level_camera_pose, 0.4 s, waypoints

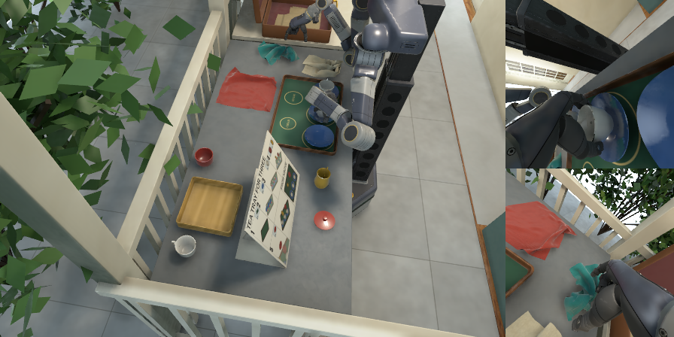R 223 1117 1607, 0 100 0, -99 0 17, 62, tips 15 -6 124, 15 99 125, 6 44 74, -10 40 66, -21 39 60. L 336 1213 1201, -17 88 44, -93 0 -36, 64, tips 15 -9 124, 24 -89 125, 6 -89 125, -10 -43 56, -22 -41 51. Base. Camera 1270, 0 82 57, 100 0 0
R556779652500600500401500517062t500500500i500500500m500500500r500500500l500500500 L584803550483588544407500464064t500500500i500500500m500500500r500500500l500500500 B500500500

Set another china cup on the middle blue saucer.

Ri500499500m500500499r500500499l499500499 L584804550483588544407500464052t500496500i499503501m500503500
